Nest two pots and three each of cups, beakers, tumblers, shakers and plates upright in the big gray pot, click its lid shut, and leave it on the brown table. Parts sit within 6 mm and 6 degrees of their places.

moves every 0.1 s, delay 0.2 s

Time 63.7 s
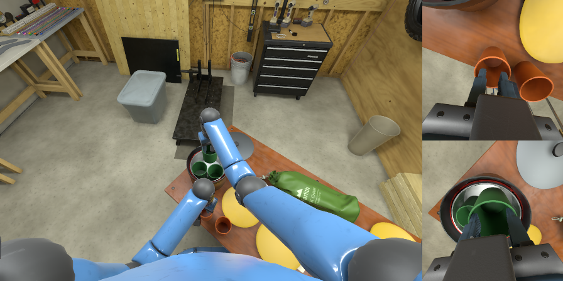C554 R495689371499600500594500535048e528629298 L491705306500600500590500456024e443650242 E500554

R500537500 L500511499
R500527500 L500509500
R500517500500500500492 L500507500500501500516
R500509500 L500505500
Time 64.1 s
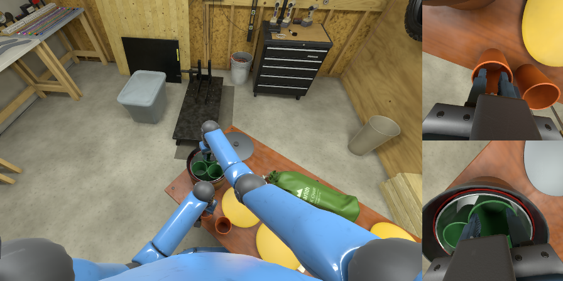C554 R495703371499600500594500535048e527628299 L491709306500600500590500456024e443650242 E500554

R499503500 L500503500500500500500
R500501500
hold
R500500500
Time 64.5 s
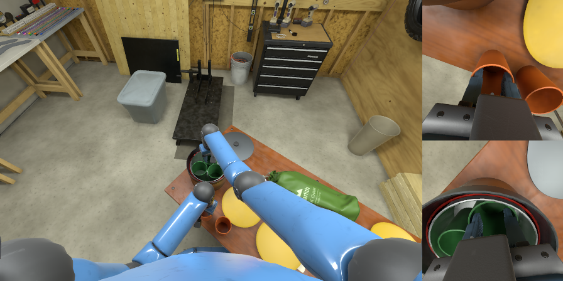C554 R495707371499600500594500535040e526626301 L491711306500600500589500455036e443650242 E500554

hold
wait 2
R500499500500500500495 L500493499
R500498500 L500484500
R500492500 L500470500
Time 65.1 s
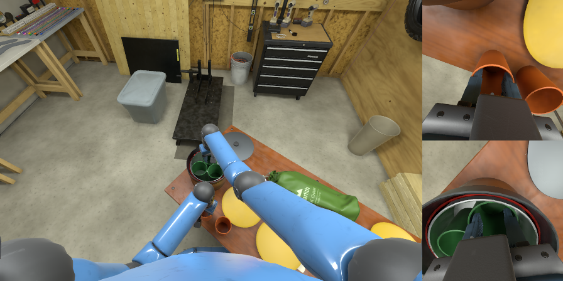C554 R495707371499600500594500535040e527626301 L491710306500600500589500455037e443650242 E500554

R500484499 L499456502
R500472499 L495446508502499499500
R501465495500500500489 L490441517504497498500
R504469479500498500500 L482447530508495496500
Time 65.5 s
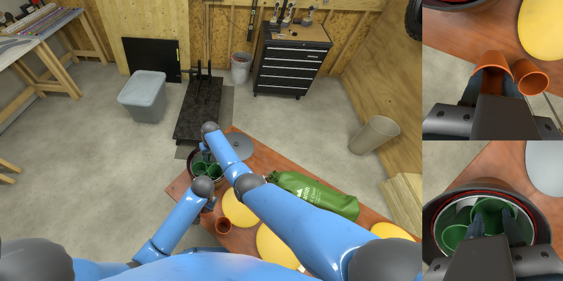C554 R495702371499600500594500535035e527627300 L490696307500600501590500455037e443650242 E500554

R507477460500496500500 L474456541511494496500
R510487444500496499500 L467468548510493497500
R512494435499495499500 L464479551507492499500
R512499431499494500500 L466489549503492500500
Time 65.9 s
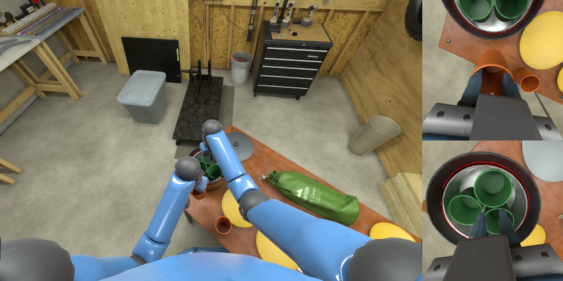C554 R497690359499600501592500538024e531636289 L481674321506599514593500462037e446650247 E500554

R512501432499495500500 L471496541500493501500
R512503432499495500500 L480502528498495501500
R513503431499494500500 L489506515497498501500
R513506430499494499500 L495505505
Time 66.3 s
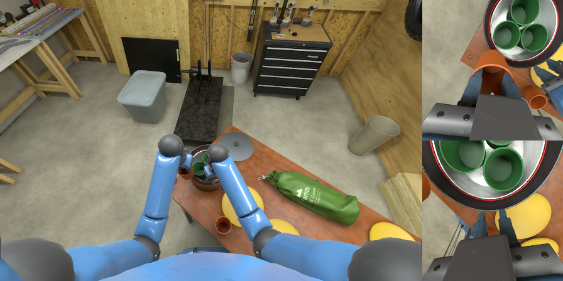C554 R503689330499600501589500545024e540647264 L468670340505598517596500472037e448649259 E500554

R512509433499495499500
R510515441499495500500 L500500499
R508520452499496500500
R505520471
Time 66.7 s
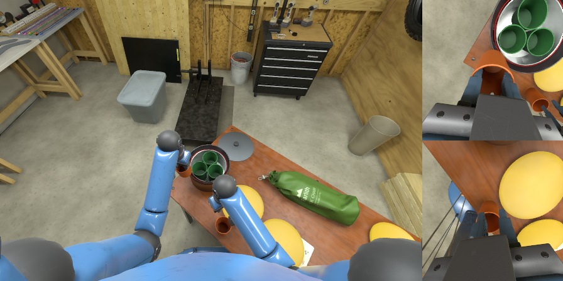C554 R508692301500600501585500552024e554650241 L466672342504599514596500473037e448648263 E500554

R503517488499499500500
R501510496
hold
hold
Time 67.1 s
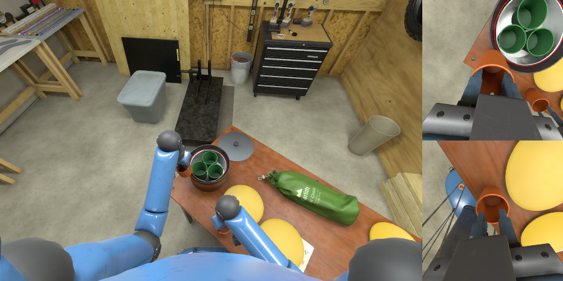C554 R510700290500600500583500555024e563649231 L466672342504599515596500473037e448648263 E500554

hold
hold
hold
R500501501
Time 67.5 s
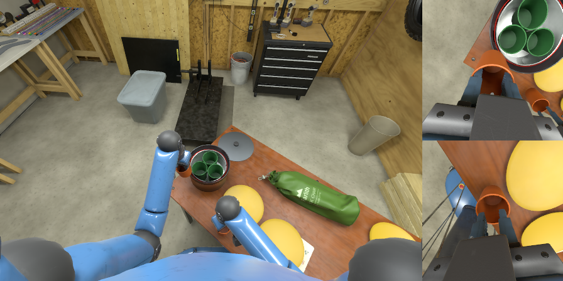C554 R510700290500600500583500555024e564649231 L466672342504599515596500473037e448648263 E500554

R500505501
R500511500
R500517500
R500520500
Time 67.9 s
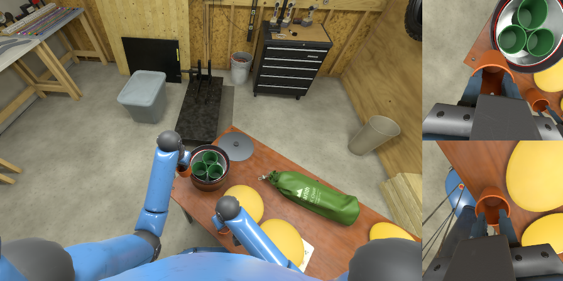C554 R510702290500600500583500555024e564649231 L466672342504599515596500473037e448648263 E500554

R500518500
R500514500500500501516
R500508500
R500504500
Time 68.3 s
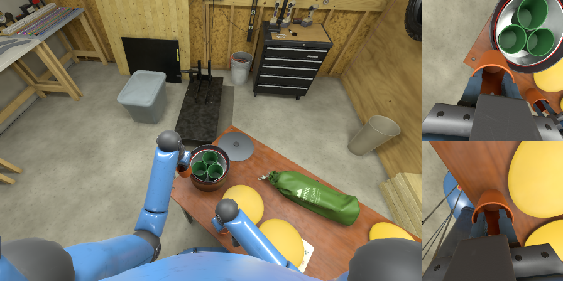C554 R510710290500600500583500555024e564649231 L466672342504599515596500473037e448648263 E500554

hold
hold
hold
hold
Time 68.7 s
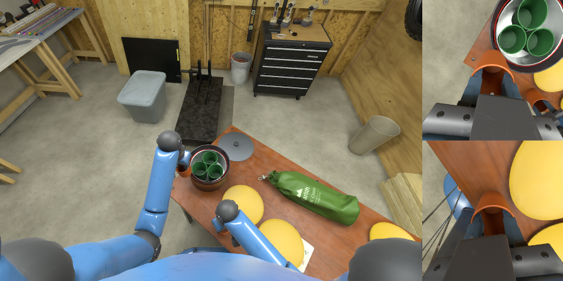C554 R510711290499600500583501555037e564649231 L466672342504599515596500473037e448648263 E500554

hold
R500492499 L505497505
R500484500 L511494511501501501500
R500475504501500500500 L521495521499503501500
R501469510 L531497530497505501500
R502465524503501501500 L539499538494506502500
